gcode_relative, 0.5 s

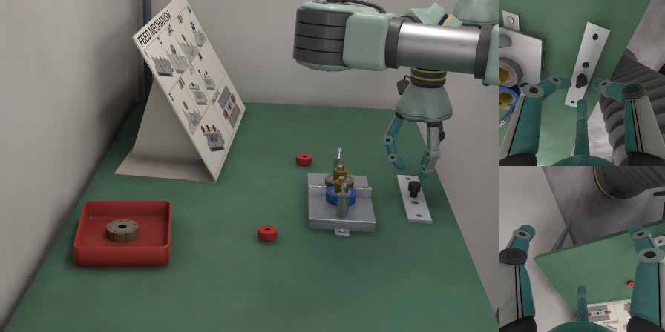R 501 -146 173, 0 0 -100, 0 100 0, 142, tips 0 -82 147, 71 41 147, -71 41 147. L 386 135 67, 0 0 -100, 7 -100 0, 37, tips 0 26 146, 23 -13 147, -23 -13 146. Base. Camera -421 1199 605, 70 -59 -39, -63 -77 3

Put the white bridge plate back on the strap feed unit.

T2 G91 G1 X-0.4 Y0.3 Z-14.1 A0.0 B0.0 C0.0 S37.1
